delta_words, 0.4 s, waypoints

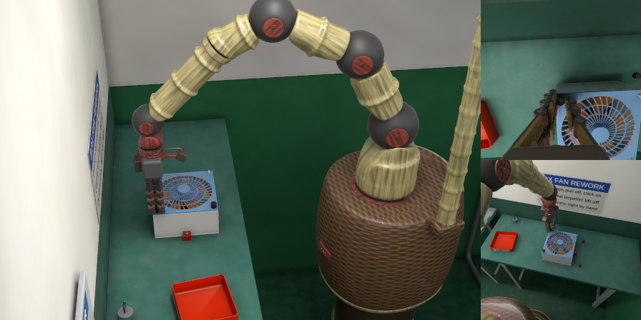R -231 1232 1493, 0 100 0, -11 0 99, 15. Base. Camera 1344, 0 59 81, 100 0 0

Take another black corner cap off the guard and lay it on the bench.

R left 3 up 38 tipaway 0 close 7 B500500500
